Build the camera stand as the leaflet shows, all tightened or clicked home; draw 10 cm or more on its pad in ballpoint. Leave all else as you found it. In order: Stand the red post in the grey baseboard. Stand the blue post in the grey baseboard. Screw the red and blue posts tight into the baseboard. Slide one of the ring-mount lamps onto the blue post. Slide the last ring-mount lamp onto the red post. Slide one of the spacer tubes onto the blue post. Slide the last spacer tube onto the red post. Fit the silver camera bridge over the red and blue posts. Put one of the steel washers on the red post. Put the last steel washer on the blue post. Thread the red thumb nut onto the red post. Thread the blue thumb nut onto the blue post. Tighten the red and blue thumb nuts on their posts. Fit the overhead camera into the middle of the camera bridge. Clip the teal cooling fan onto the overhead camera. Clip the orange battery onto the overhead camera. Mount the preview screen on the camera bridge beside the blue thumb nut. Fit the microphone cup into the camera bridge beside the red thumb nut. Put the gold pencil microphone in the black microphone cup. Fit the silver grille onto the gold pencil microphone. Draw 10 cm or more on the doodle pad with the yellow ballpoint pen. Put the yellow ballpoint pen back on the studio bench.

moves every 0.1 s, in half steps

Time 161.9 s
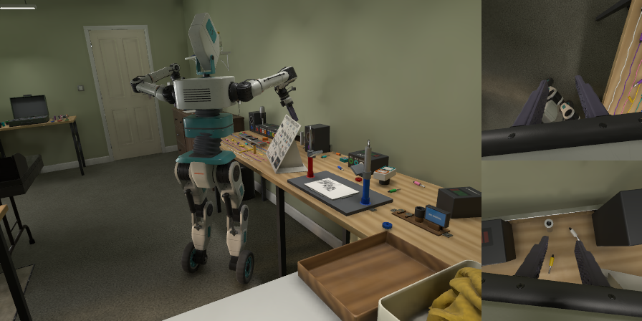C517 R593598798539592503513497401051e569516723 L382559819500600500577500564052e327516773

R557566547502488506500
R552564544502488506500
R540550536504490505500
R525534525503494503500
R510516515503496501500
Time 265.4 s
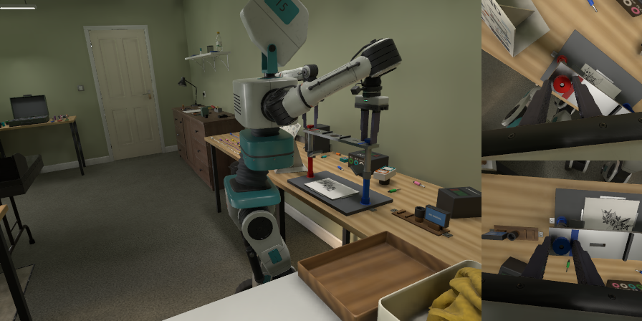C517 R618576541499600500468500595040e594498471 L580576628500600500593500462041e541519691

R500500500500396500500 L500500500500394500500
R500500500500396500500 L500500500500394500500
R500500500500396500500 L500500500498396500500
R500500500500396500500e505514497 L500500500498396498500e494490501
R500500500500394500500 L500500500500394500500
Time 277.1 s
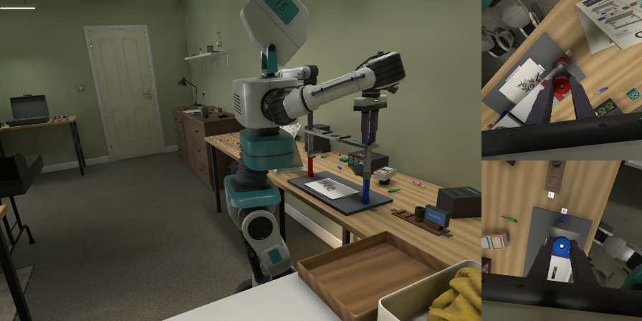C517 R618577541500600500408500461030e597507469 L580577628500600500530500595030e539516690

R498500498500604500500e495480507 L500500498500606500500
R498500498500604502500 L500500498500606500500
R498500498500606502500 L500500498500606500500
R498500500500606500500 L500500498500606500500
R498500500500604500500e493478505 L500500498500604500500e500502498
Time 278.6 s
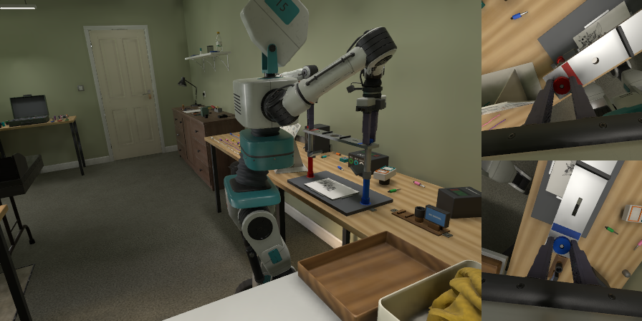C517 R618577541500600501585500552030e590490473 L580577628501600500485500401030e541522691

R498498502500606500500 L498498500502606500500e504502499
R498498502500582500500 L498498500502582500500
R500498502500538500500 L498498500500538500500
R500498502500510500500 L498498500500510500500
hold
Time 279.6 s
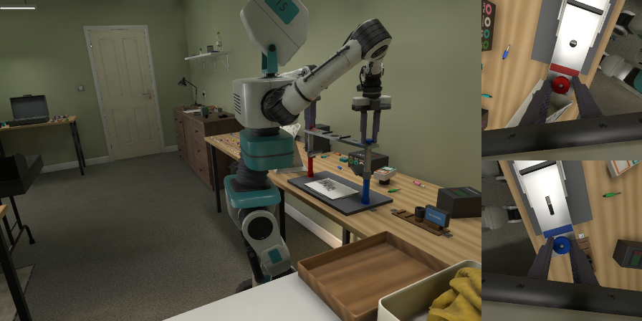C517 R618577541500600501600500497030e588486475 L580577628500600500434500425041e541523691

hold
R500500500500500500500
R498500498500476500500 L500500500500476500500
R498500498500434500500 L500500500500434500500
R500500498500406500500 L500500500500406500500e498492500
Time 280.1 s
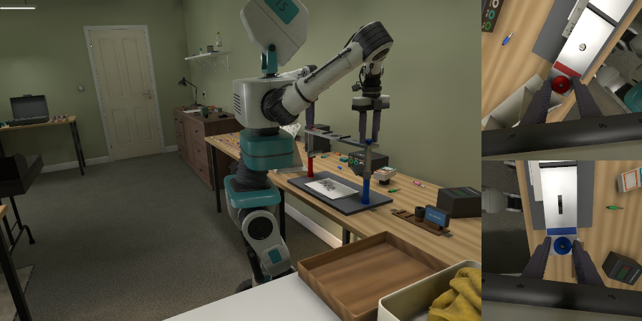C517 R618577541500600501598500521040e589488474 L580577628500600500453500412041e541523691

R500500500500396500500 L500500500500396500500
R500500500500394500500 L500500500500394500500
R500500500500394500500e509522491 L498500500500396500500e498490500
R500500500500396500500 L500500500500396500500
R500500500500396500500 L500500500498394500500
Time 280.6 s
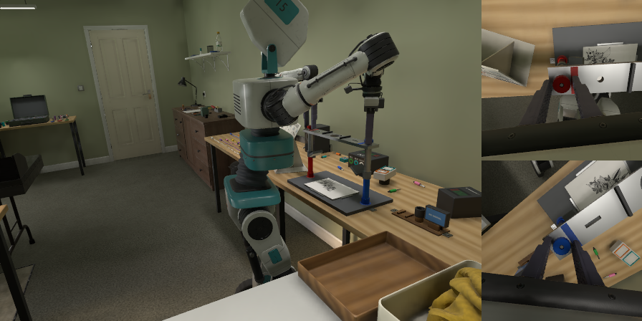C517 R618577541499600500527500596040e592495472 L580577628500600501556500417041e541521691

R500500498500394500500 L500500500498394500500
R500500500500394500500e507518493 L500500500500396500500e496488499
R500500500500396500500 L500500500500396500500
R500500500500396500500 L500500500500394500500
R500500500500394500500e507516495 L500500500500394500500
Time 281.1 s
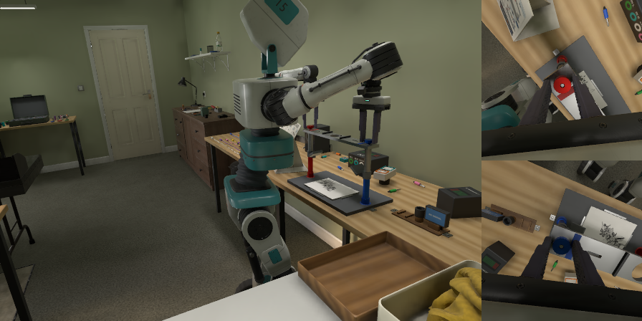C517 R618577541499600499434500575040e595501470 L580577628500600500600500502041e540519691

R500500500500394500500 L500500500500396500500
R500500500500396500500 L500500500500396500500
R500500500500396502500 L500500500500394498500e494490501
R500500498500394502500e505514497 L500500500500394498500
R500500500500394500500 L500500500500396500500
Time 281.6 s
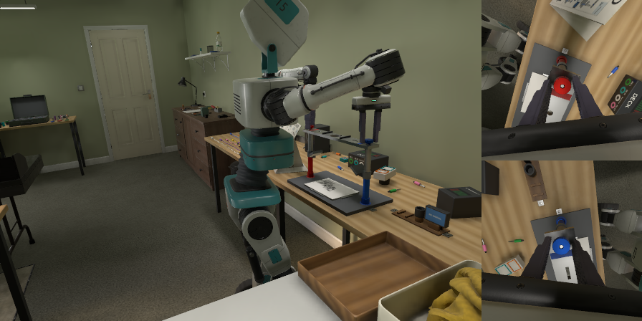C517 R618576540500600499401500485040e596505469 L580577628500600500553500585041e540516690

R500500500500394500500 L500500500498396500500
R500500500500396500500e503514496 L500500500500394500500
R500500500500396500500 L500500500500394500500e496490499
R500500500500394500500 L500500498500396500500
R500500500500394500500 L498500500500396500500
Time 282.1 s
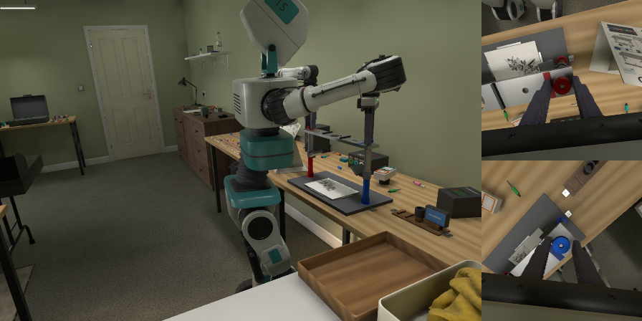C517 R618577541501600500459500409040e597509468 L580577628500600500458500591041e539515690

R500500500500396500500e502512498 L500500500500396500500e494488501
R500500500500396500500 L500500500500394500500
R500500500500394500500 L500498500500394500500
R500500500500394500500 L500500500500396500500
R500500500500396500500e502508500 L500500500500396500500
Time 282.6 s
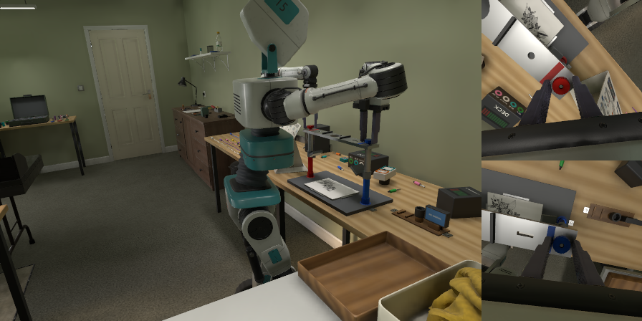C517 R618576541501600501555500416040e598514467 L580577628500600500401500514041e538513690

R500500502500420500500 L500500500500418500500
R500500502500460500500 L500500500500460500500
hold
hold
R500500500498502500460 L500500500500502500460
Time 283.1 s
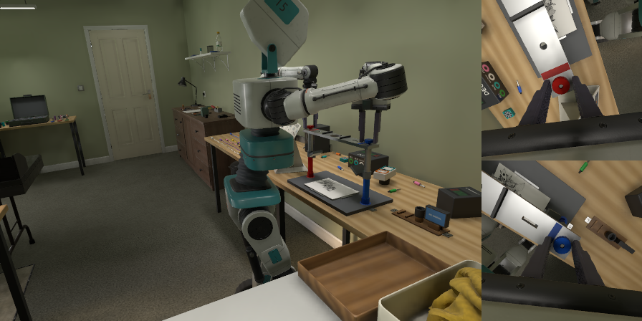C517 R618576541500600501575500434040e599514468 L580577628500600500401500486041e538512690

hold
R500500500500500500500 L500500500500500500500
hold
hold
hold
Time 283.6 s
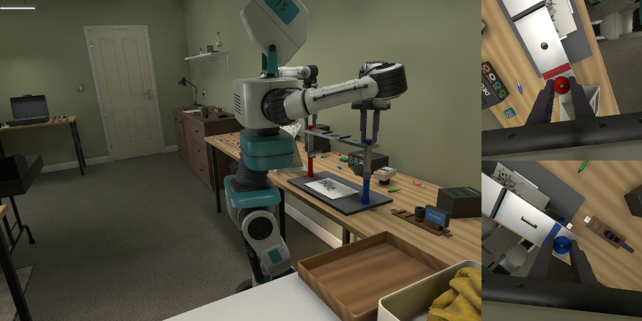C517 R618576541501600500575500434030e599514468 L580577628500600500401500486029e538512690

R500500500500508500500 L498500500500508500500
R500500500500542500500 L498500500500542500500e500496498
R500500500500580500500 L498500500500580500500
R500500498500598500500 L500500500500598500500
R500500498500600500500e496488499 L500500500502602500500
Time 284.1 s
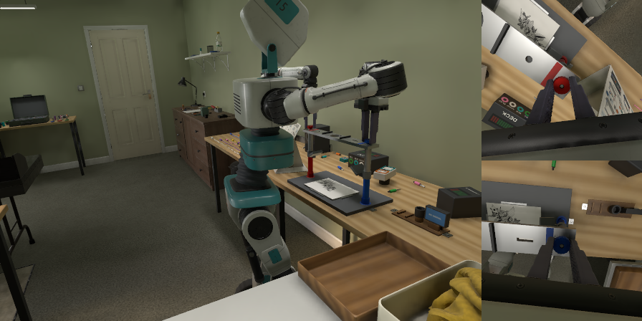C517 R618576541501600500534500406030e598513468 L580577628500600499407500536029e538513690

R500500498500600500500 L500500500502602500500
R500500498500600500500 L500500502500600500500
R500500498500602500500e496482501 L500500500500600500500e500504500
R500500498500602500500 L500500500502600500500
R500500498500602500500 L500500500500600500500
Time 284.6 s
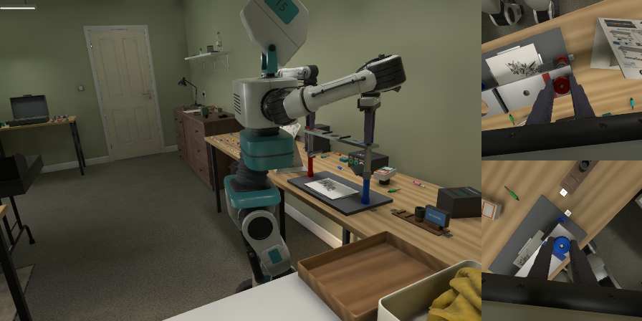C517 R618577541500600500435500424030e597509468 L580577628500600500484500599029e539515690

R500502498500600500500 L500500500500602500500
R500502498500600500500e495482503 L500500500502602500500e504502499
R500502498500602500500 L500500500500600500500
R498502498498602500500 L500500500500600500500
R498502498498600500500 L500500498500602500500
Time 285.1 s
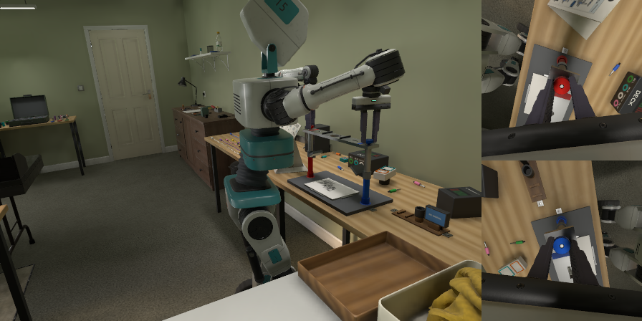C517 R618577541500600499400500500030e596505469 L580577628499600500564501576029e539517691

R498502498500600500500e493482503 L500500498500602500500e502502498
R498502498500600500500 L500500498500600500500
R498502498500600500500 L500500498500600500500
R498502498500602500500 L500500498500602500500
R498502498500602500500e493480505 L500500498500602500500
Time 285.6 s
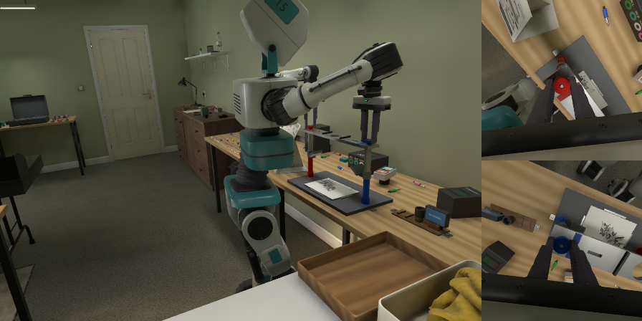C517 R618577541500600500450500587030e595501470 L580577628500600500598500482029e540519691

R498502498500600502500 L500500498500600500500
R498502498500600502500 L498500498500600500500e500502500
R498502498500598500500 L498500498500600500500
R498502498500586500500e491480507 L498500498500586500500
R498502498500572500500 L498500498500572500500
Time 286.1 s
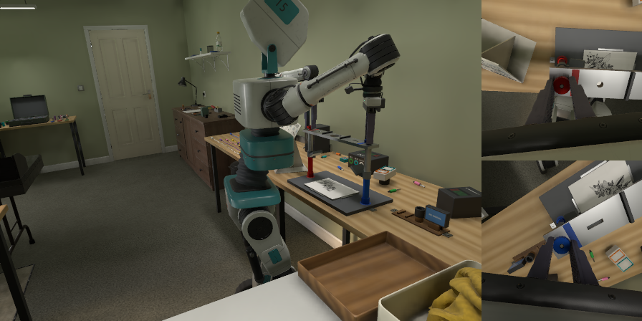C517 R618577541500600501532499595030e592496471 L580577628500600500552500414029e541520691

R498502498500566500500 L498500498500566500500
R500502498500564502500 L498500498500566500500
R500502498500564502500 L498500500500568500500
R500502498498564500500 L500500500500568500500e500498498
R498502498498562500500 L502500500500566500500
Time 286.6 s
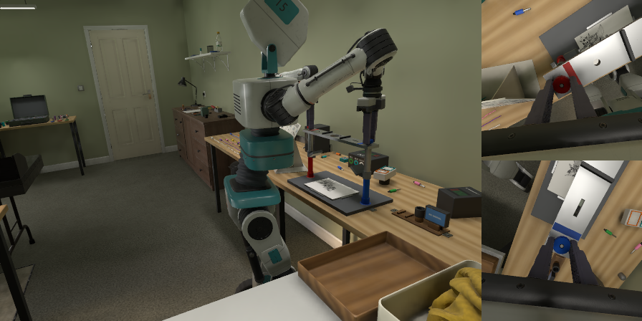C517 R618577541500600501580500561029e591492472 L580577628500600500495500400031e541522691

R498500500500560500500 L502500498500564500500
R500500500500562500500 L500500498500562500500
R500500498500564502500e490480511 L500500500500562500500
R500500498500564500500 L500500500500560500500
R500500500500562500500 L498500500500558500500
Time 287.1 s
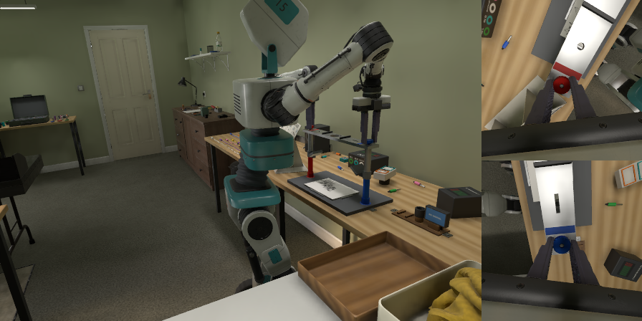C517 R618577540500600501599500516030e589488474 L580577628500600500447500415030e541523691

R500500502500540500500 L500500500500538500500
R500500500500516500500 L500500498500516500500
hold
hold
R500500500500502500521 L500500498500502500521
hold
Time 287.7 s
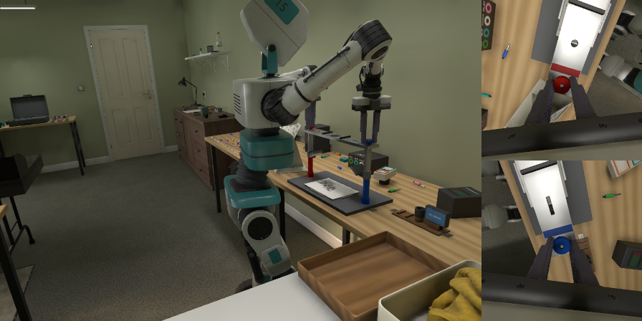C517 R618577541500600501600500499030e588487475 L580577628500600500434500425031e542524691

hold
hold
hold
R500500500
R500500500500478500500 L500500502500480500500
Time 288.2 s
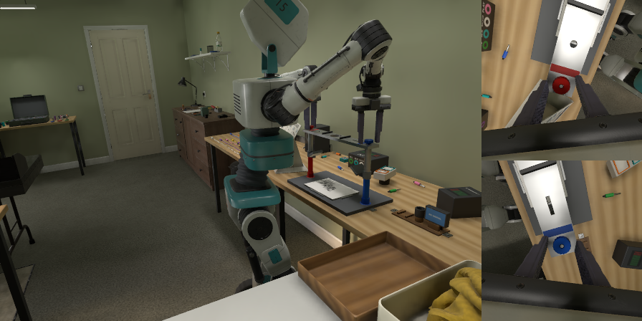C517 R618577541500600501600500498051e588487475 L580577628500600500434500425052e542524691

R500500500500440500500 L500500502500440500500e494488501
R500500498500414500500 L500500500500414500500
R500500500500406500500 L500500500500406500500
R500500500500404500500 L500502500500404500500
R500500500500404500500 L500500500500404500500
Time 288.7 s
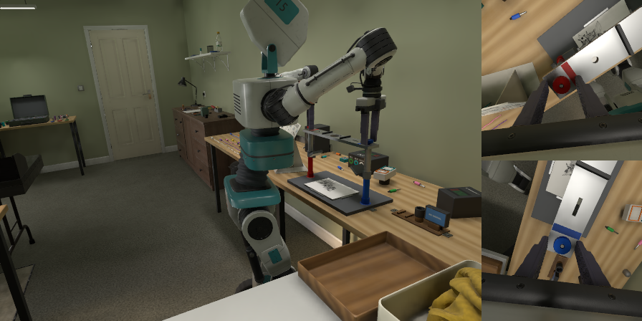C517 R618577540500600501574500567051e591493472 L580577628500600500502500400052e541522691

R500500500500404500500e509518493 L500500500500406500500e498490500
R500500500500404500500 L500500500500406500500
R500502500500404500500 L500500500500404500500
R500502500500404500500 L500500500500404500500
R500500500500404500500e507514497 L500500500500404500500e496490499
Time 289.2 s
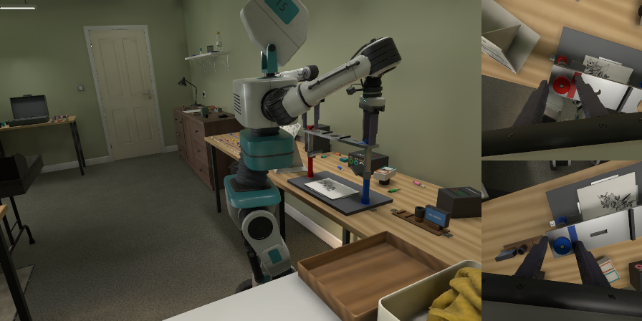C517 R618577540499600500493500600051e594498470 L580577628500600500580500440052e541520691

R500500500500404500500 L500500500500404500500
R500500500500426500500 L500500500500426500500
R500500500500466500500 L500500500500466500500
R500500500500492500500 L500500500500492498500
hold
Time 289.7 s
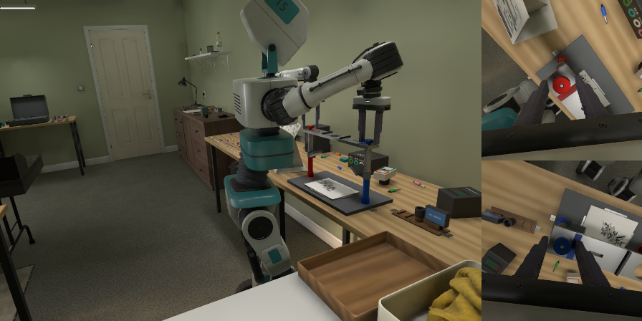C517 R618577540500600499444500583051e595501470 L580577628500600501599500487052e541519691

hold
R500482500 L500482500
R500460500 L502466500
R500442500 L515458506
R500436500 L532462513
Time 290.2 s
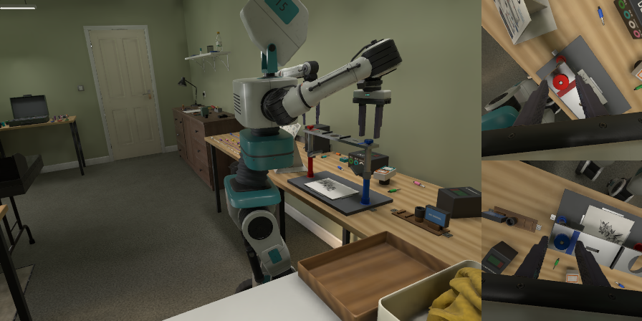C517 R618569540500600500444500583051e593498470 L581571628500600501599500487052e541517690

R500444500 L557476525500500502500
R500458500 L576492532e522496489
R500478500 L583502536500500500500e524496488
R500494500 L582506533
L568518529
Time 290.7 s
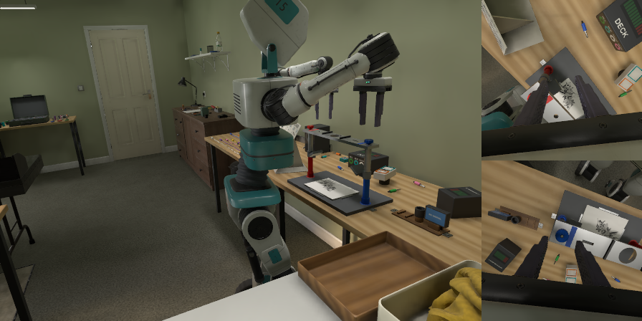C517 R618560540500600500444500583051e592495470 L601568636499600500599501487052e547516687

L553530523500500498500
L534532514
L521528507
L508516503
L502506502
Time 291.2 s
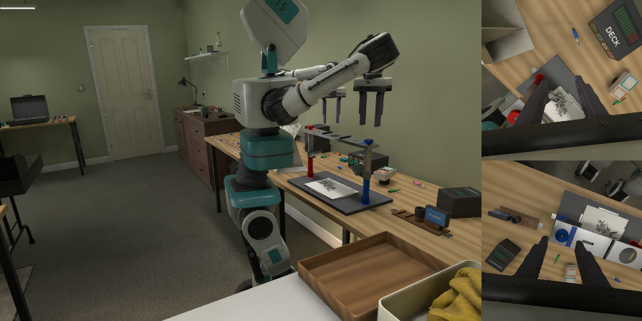C517 R618560540500600499444500583051e592495470 L609575640500600500599500487052e551519685

hold
hold
B500500499
B500500490
B500500473
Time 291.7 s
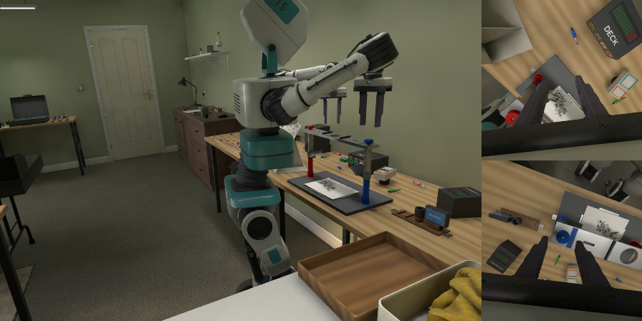C517 R618560539499600499445500584051e591495469 L610575639500600500599500486052e552519685

R500500498 L501498496 B500500456
R500500496 B500500445
L502500496 B500500441
B500500445
B500500456
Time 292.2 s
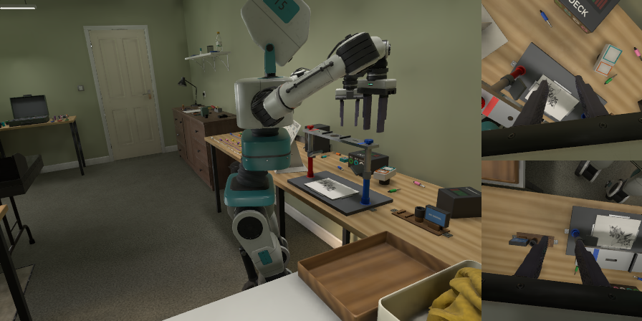C517 R611560516499600500464500593051e572495455 L625575615500600500594500465052e576519674

L500500502 B500500472
L498500504
R500500504
hold
hold
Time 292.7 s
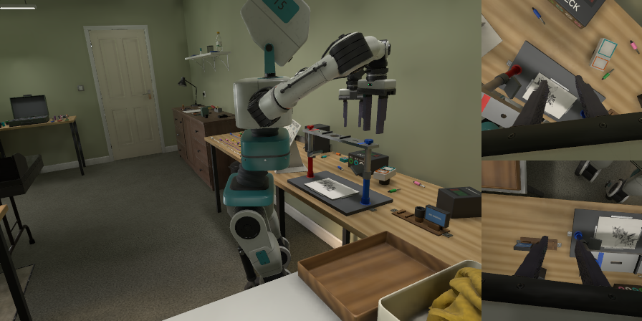C517 R610560514499600500467500594051e567495452 L627575612500600500593500462052e581519671

R500500498
hold
hold
L512514495500504500532
L523530490500510500500
L537550484500516500500
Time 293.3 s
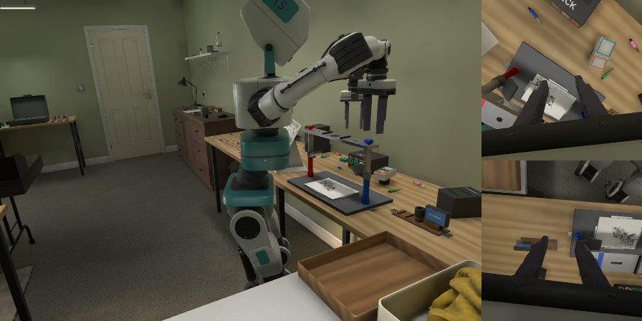C517 R610560513499600500467500594051e567495452 L629578611500600500591500459052e583520669

L548564481500520500500
L554570479500522500500
L558572476500522498500
L558574476500524498500
L558574476500524498500
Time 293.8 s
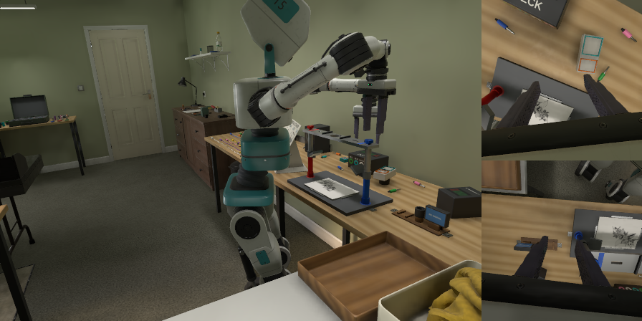C517 R610560513499600500467500594051e567495452 L644597605499600500581501441084e592528659

L558574476500524498500
L558574476500522498500
L554570477500522498500
L550564481500520498500
L541550484500516498500
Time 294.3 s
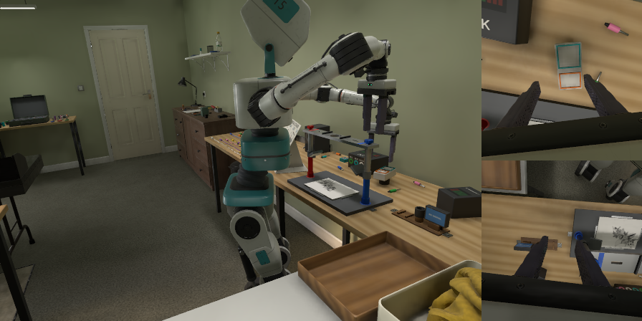C517 R610560513499600500467500594051e567495452 L658617599499600500567501426084e600538643

L527534489500510498500
L514516495500506498500
hold
L502498500500500498500
hold
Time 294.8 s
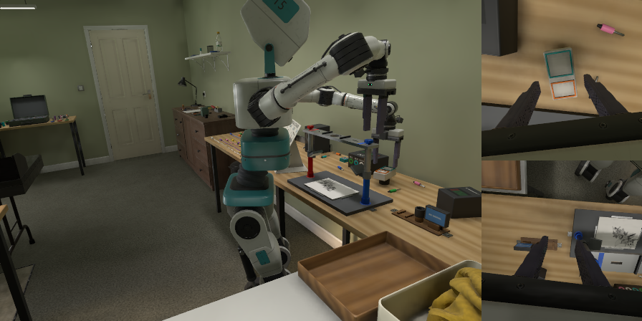C517 R610560513499600500467500594051e567495452 L662621597500600500563500422084e601540638

hold
L500500500
L502510502
L506526503
L506540503
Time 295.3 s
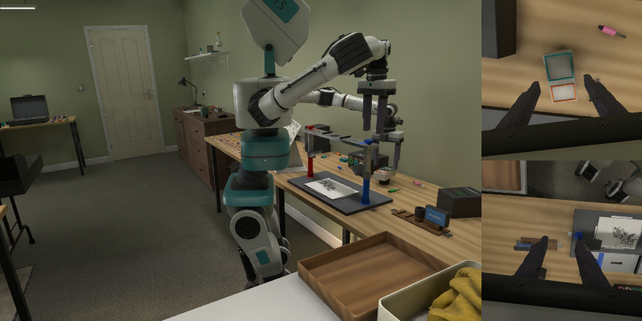C517 R610560513499600500467500594051e567495452 L663625598500600500563500422084e601542638

L502546502
L500542502
L500532500
L502520500
hold
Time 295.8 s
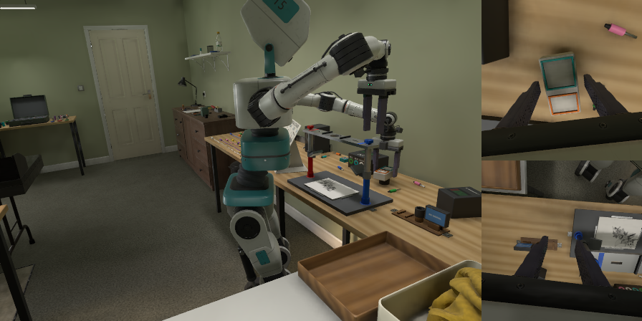C517 R610560513499600500467500594051e567495452 L663634598500600500563500422084e601547635

L500502500
hold
hold
L500500500500498500460
L500498500500498500460
L500498500500500500460
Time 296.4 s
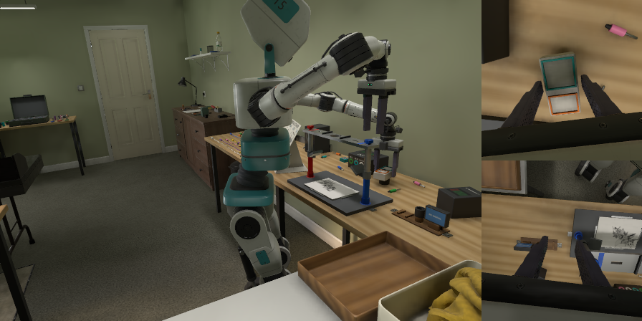C517 R610560513499600500467500594051e567495452 L663634598500600500564500423073e601547635

L500500500500500500460
L500500500500500500460
L500500500500500500490
L500500500500500500490
L500500500500500500490
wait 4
L500480500
L498456500
L494430497500492500500
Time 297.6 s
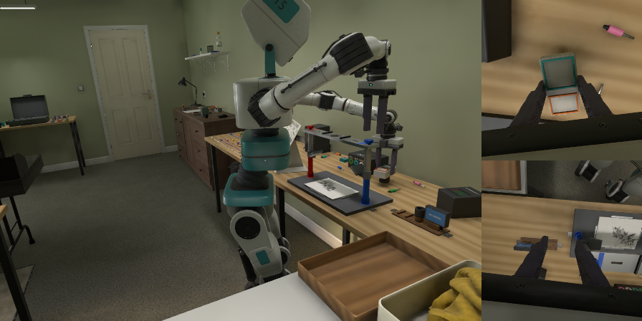C517 R610560513499600500467500594051e567495452 L663630598500600500564500423058e601544637

L483416494500482500500
L477404494500474500500e497446530
L471400495500468500500e495442531
L467398493500466500500
L467396493500466502500
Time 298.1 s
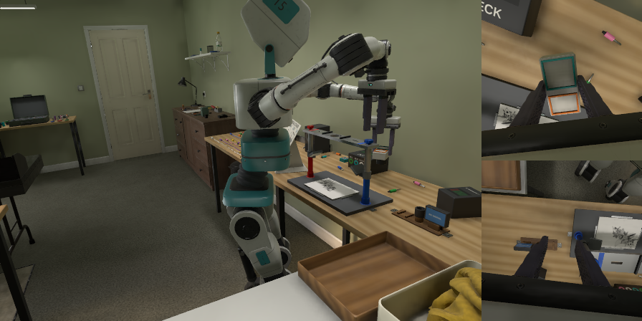C517 R610560513499600500467500594051e567495452 L657605596501600500581500441058e599531645

L469396493500466502500
L469398493500466500500
L469398493500466500500
L467398491498466500500
L461408490498466502500
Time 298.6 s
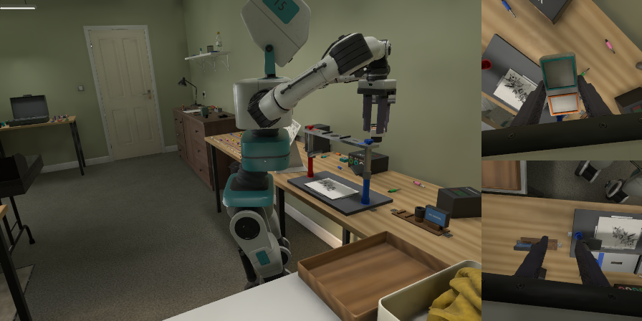C517 R610560513499600500467500594051e567495452 L648577594500600500595500470058e596518649

L453422491500466502500
L441440488500468500500
L428458483500468500500
L414476480500466502500e482478524
L403488477500466502500e480480526
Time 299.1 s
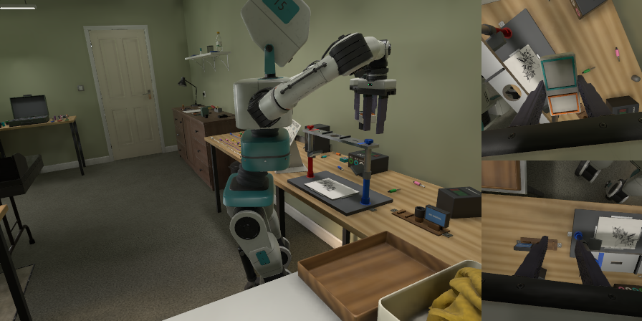C517 R610560513499600500467500594051e567495452 L630562591500600500600500501058e592511653

L397496476500466500500
L397500478500466500500
L401500478498468502500
L407500479498470502500
L434506484500476502500
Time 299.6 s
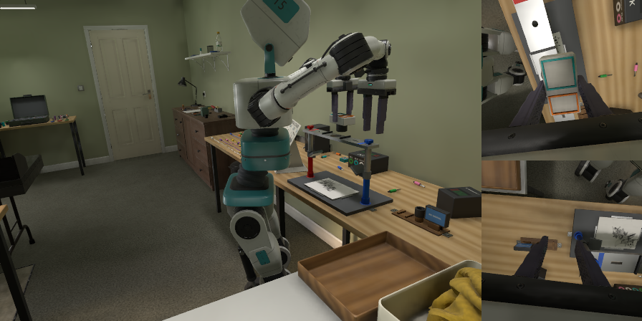C517 R610560513499600500467500594051e567495452 L603562585501600500595499532058e588507657

L463512490500484502500
L485510493498492502500
hold
hold
L500498500
hold
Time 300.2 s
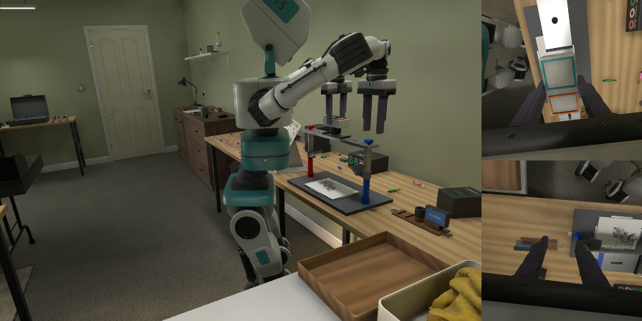C517 R610560513499600500467500594051e567495452 L598564584500600500592500539058e588507657

L502502502500498500500
L502506504
L502508502502498500500
L502508502
L500508500
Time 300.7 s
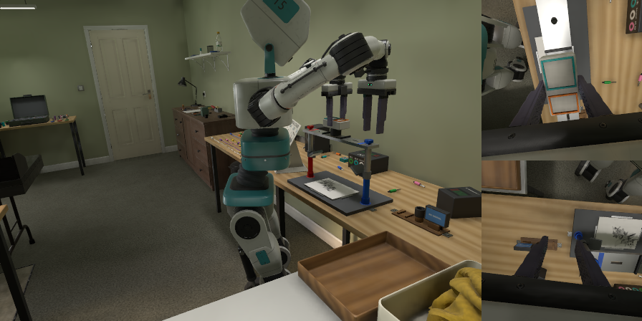C517 R610560513499600500467500594051e567495452 L599566584500600501592500540058e589507657

L500508500e498498502
L500508500e498498502
L500508500e498500504
L500508500
L500508500
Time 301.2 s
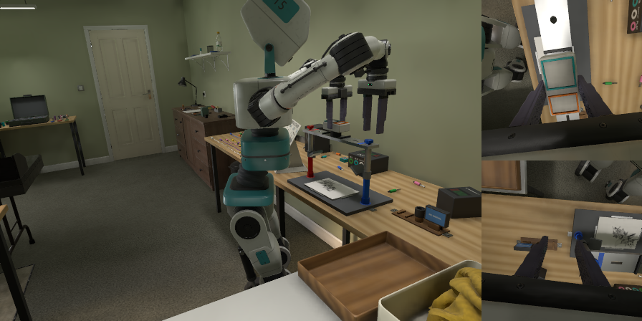C517 R610560513499600500467500594051e567495452 L599569584500600501592500540058e588508658

L498508500
L500508500
L500508500
L500508500
L500508500
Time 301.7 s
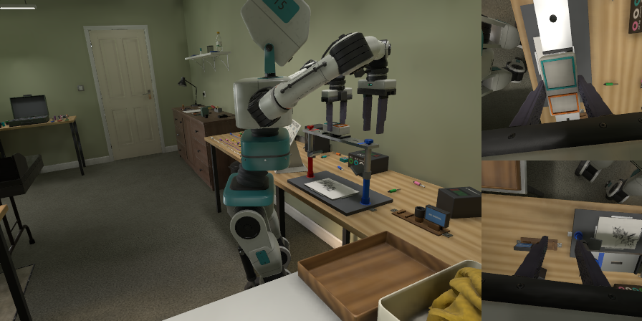C517 R610560513499600500467500594051e567495452 L599572584500600501592500540058e589509658

L500508500
L498508500
L498508500
L500508500
L500508500
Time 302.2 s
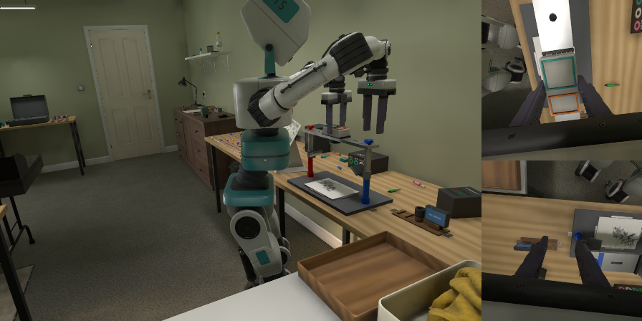C517 R610560513499600500467500594051e567495452 L599575584500600501592500540058e589510658

L500508500
L500508500
L500508500
L500498500500500500500
hold
